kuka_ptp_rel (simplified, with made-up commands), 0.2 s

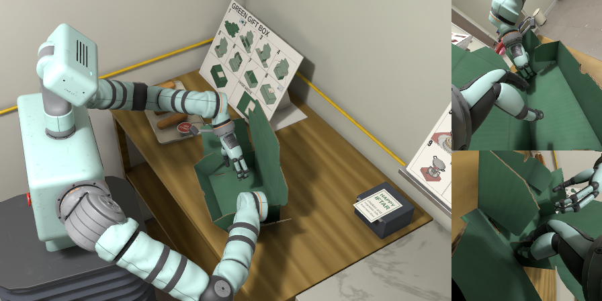R joints 48 43 -54 99 75 -55 -20, 503 -74 30, 37 -2 -93, 10 99 2, 0, tips 13 33 104, 17 43 105, 4 43 104. L joints 46 36 -36 104 91 -85 4, 471 62 99, 5 -2 -100, -28 96 -4, 55, tips 13 -6 105, 18 -73 106, 3 -74 105. Torso joints 268. Base. Camera 65 -1131 1372, 22 69 -69, 95 -32 -2

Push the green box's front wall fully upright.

R: GRIP(0.3)
L: PTP_REL {A1 -7.74, A2 3.35, A3 2.07, A4 12.45, A5 -4.66, A6 0.91, A7 1.38}
L: GRIP(31.4)
L: SET_thumb({thumb_x 1.3, thumb_y -21.5, thumb_z -2.9})
L: SET_index({index_x 0.0, index_y 14.6, index_z -1.9})
L: SET_middle({middle_x 0.1, middle_y 6.0, middle_z -0.9})
